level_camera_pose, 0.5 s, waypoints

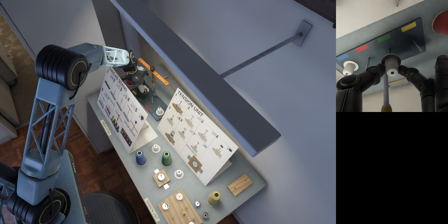R -161 1051 881, 24 96 15, -19 -10 98, 22, tips 0 -24 175, 30 103 174, 0 21 178, -30 95 176. Base. Camera 1982, -2 83 55, 100 2 0
R460763470524596515481490598022t500500500i500500500m500500500r500500500 B500500500

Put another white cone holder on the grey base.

R459769471525596512493490599007t500511496i500505497m500484494
